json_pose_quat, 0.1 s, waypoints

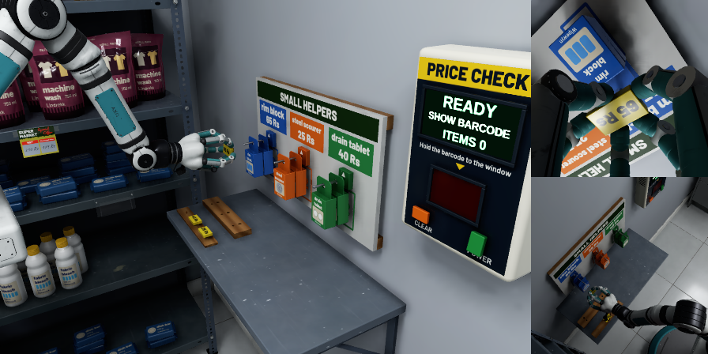R 735 65 240, 98 -11 -15, 14 -6 99, 25, tips 0 -22 145, 28 -9 145, 11 17 144, -12 17 144, -28 -9 145. Base. Camera 119 -956 663, 54 74 -40, 80 -60 -3
{"arm": {"position": [0.735, 0.065, 0.240], "rotation": [0.475, 0.576, 0.493, 0.447], "gripper": 0.025, "thumb": [0.000, -0.022, 0.145], "index": [0.028, -0.009, 0.145], "middle": [0.011, 0.017, 0.144], "ring": [-0.012, 0.017, 0.144], "little": [-0.028, -0.009, 0.145]}, "base": [0.000, 0.000, 0.000]}

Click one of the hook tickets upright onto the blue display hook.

{"arm": {"position": [0.741, 0.060, 0.247], "rotation": [0.505, 0.562, 0.475, 0.450], "gripper": 0.011, "thumb": [0.000, -0.009, 0.138], "index": [0.007, -0.004, 0.134], "middle": [0.007, 0.004, 0.138], "ring": [-0.008, 0.005, 0.138], "little": [-0.007, -0.005, 0.134]}}
